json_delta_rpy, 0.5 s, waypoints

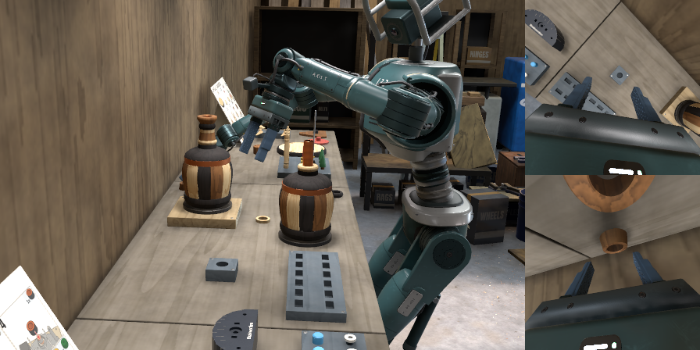R 723 -331 51, 69 -12 -71, 17 99 -1, 71. L 432 380 314, 36 21 -91, 51 -86 0, 71. Base. Camera 314 1689 634, 7 -96 -27, -100 -8 2

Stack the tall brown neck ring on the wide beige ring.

{"right": {"position": {"x": 1.9, "y": 7.9, "z": -14.1}, "rotation": {"roll": -0.1, "pitch": -0.1, "yaw": 0.0}}, "left": {"position": {"x": 0.0, "y": 0.0, "z": -0.1}}, "base": {"forward": -0.2, "left": 0.1, "turn_left": 0.0}}
